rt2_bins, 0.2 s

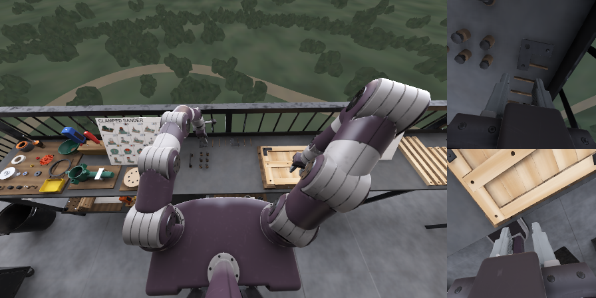R 301 -367 195, 1 -1 -100, -34 -94 0, 34. L 587 104 82, 0 -14 -99, 100 6 -1, 38. Base. Camera 12 -3 870, 53 -1 -85, -3 -100 0

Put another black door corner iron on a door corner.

0 128 128 128 128 128 128 163 129 129 120 127 128 128 152 128 128 128
